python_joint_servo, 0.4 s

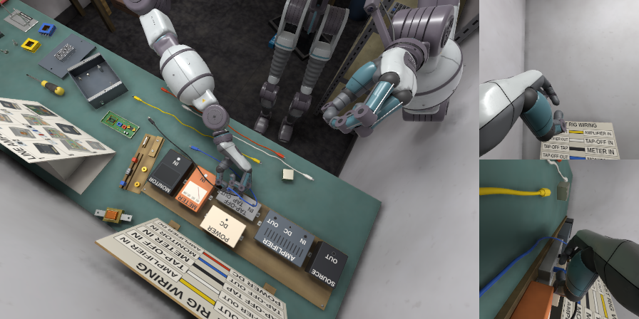R joints 65 46 -81 99 -15 -17 6, 764 -84 858, 90 -1 -44, 3 100 3, 7, tips 23 38 132, 26 77 135, 9 54 90. L joints 50 29 -23 134 10 -64 62, 688 71 1311, 68 -51 -52, -69 -21 -70, 5, tips 24 -40 133, 27 -77 135, 8 -54 93. Torso joints 529. Base. Camera 908 -16 1650, -32 -9 -94, -33 94 3
right.servo_j([1.130, 0.797, -1.419, 1.735, -0.256, -0.292, 0.105])
right.gripper.move(0.007)
right.move_thumb(0.023, 0.038, 0.132)
right.move_index(0.026, 0.077, 0.135)
right.move_middle(0.009, 0.054, 0.090)
left.servo_j([0.874, 0.504, -0.404, 2.335, 0.176, -1.119, 1.079])
left.gripper.move(0.005)
left.move_thumb(0.024, -0.040, 0.133)
left.move_index(0.027, -0.077, 0.135)
left.move_middle(0.008, -0.054, 0.093)
torso.move(0.529)
base.move(0.000, 0.000, 0.000)

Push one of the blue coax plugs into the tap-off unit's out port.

right.servo_j([1.116, 0.834, -1.415, 1.812, -0.255, -0.330, 0.101])
right.gripper.move(0.011)
right.move_thumb(0.027, 0.034, 0.134)
right.move_middle(0.009, 0.055, 0.093)
left.servo_j([0.874, 0.504, -0.404, 2.336, 0.176, -1.120, 1.079])
left.move_thumb(0.024, -0.039, 0.134)
left.move_index(0.026, -0.077, 0.135)
left.move_middle(0.009, -0.054, 0.093)
